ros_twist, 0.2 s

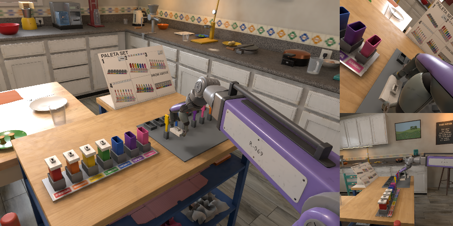R 647 -135 102, 0 0 -100, 100 4 0, 27, tips 15 13 122, 16 77 123, 7 32 70, -8 29 64, -17 31 56. Base. Camera 39 409 589, 68 -57 -46, -62 -78 4

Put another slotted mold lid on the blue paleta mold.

twist: {linear: {x: 0.062, y: 0.216, z: 0.050}, angular: {x: 0.01, y: 0.03, z: -0.01}}
gripper: {position: 0.012}
thumb: {thumb_x: 0.000, thumb_y: 0.000, thumb_z: 0.000}
index: {index_x: 0.000, index_y: 0.000, index_z: 0.000}
middle: {middle_x: 0.000, middle_y: 0.000, middle_z: 0.000}
ring: {ring_x: 0.000, ring_y: 0.000, ring_z: 0.000}
little: {little_x: 0.000, little_y: 0.000, little_z: 0.000}
cmd_vel: {linear: {x: 0.000, y: 0.000}, angular: {z: 0.00}}
